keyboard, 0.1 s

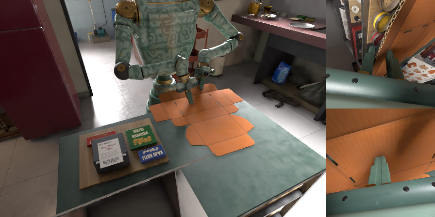R 140 574 802, 29 91 -28, 91 -17 38, 0. L 213 575 940, -17 69 -70, 29 -64 -71, 23. Base. Camera 1412, -1 61 79, 100 2 0

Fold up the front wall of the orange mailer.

L> d1 r4 s3 x10
